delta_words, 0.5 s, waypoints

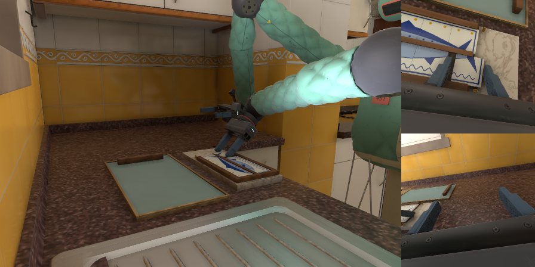R 42 149 1187, -85 1 -52, -52 -7 85, 110. L 78 244 890, -61 73 -32, -46 0 89, 60. Camera 1189, 0 20 98, 100 0 0

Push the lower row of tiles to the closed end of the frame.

R right 0 tipaway 0 L left 18 up 17 away 35 close 1
